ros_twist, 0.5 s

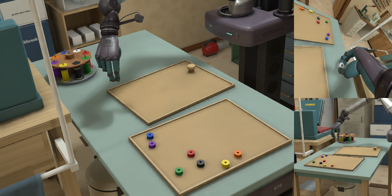R 634 71 919, 0 1 -100, 59 81 1, 15, tips 15 32 124, 24 62 125, 7 63 125, -10 43 56, -22 42 51. Base. Camera 1058 1156 1501, -38 -77 -51, -87 49 -10

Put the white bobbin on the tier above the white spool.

twist: {linear: {x: -0.004, y: -0.248, z: -0.001}, angular: {x: 0.00, y: 0.00, z: -0.35}}
gripper: {position: 0.000}
thumb: {thumb_x: 0.000, thumb_y: 0.000, thumb_z: 0.000}
index: {index_x: 0.000, index_y: 0.000, index_z: 0.000}
middle: {middle_x: 0.000, middle_y: 0.000, middle_z: 0.000}
ring: {ring_x: 0.000, ring_y: 0.000, ring_z: 0.000}
little: {little_x: 0.000, little_y: 0.000, little_z: 0.000}
cmd_vel: {linear: {x: 0.000, y: 0.000}, angular: {z: 0.000}}
